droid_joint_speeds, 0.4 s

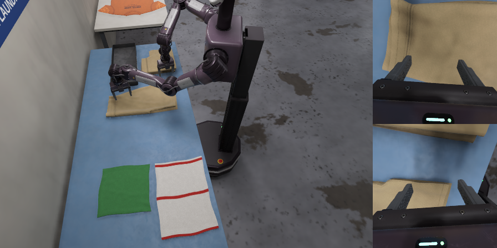R joints 104 31 -125 112 -64 -3 47, 420 -153 83, 5 -9 -99, -85 -52 1, 90. L joints 48 -8 -11 49 24 -97 111, 658 125 84, 0 0 -100, -86 -52 0, 91. Torso joints 756. Base. Camera 89 1062 1105, 9 -60 -80, -99 -15 0

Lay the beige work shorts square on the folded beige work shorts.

[-0.01, -0.01, 0.00, -0.02, 0.00, 0.01, -0.01, 0.19, 0.02, 0.00, 0.01, -0.04, -0.01, 0.02, 0.00, 0.17, 0.000, -0.111, -0.217, 0.536]
